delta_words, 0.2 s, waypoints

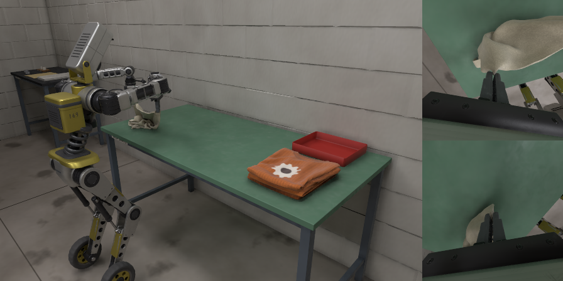R -345 561 1970, 0 100 2, -12 2 -99, 4. L -527 539 2088, 0 100 0, 20 0 -98, 4. Base. Camera 1506, -1 36 93, 100 2 0

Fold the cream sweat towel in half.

R right 8 up 20 near 16 tipnear 1 cw 8 close 4 L right 5 up 19 near 1 cw 8 open 3 B500500500
